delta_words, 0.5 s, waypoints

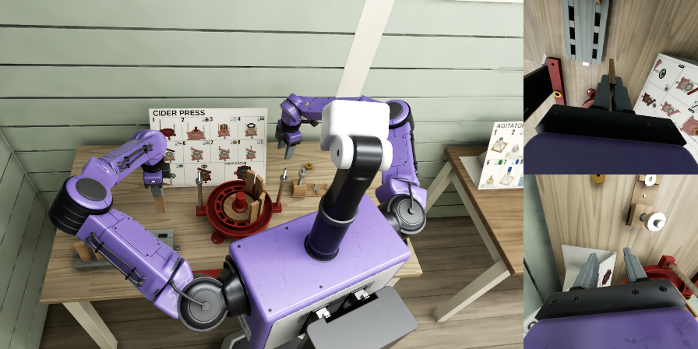R 184 1034 952, 0 100 0, 43 0 -90, 45. L -232 984 704, 0 100 -1, -11 1 99, 11. Base. Camera 1198, 7 78 63, 100 -9 0

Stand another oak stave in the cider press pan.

R right 0 tipaway 0 L right 162 up 26 away 99 tipaway 1 close 11 B500500500
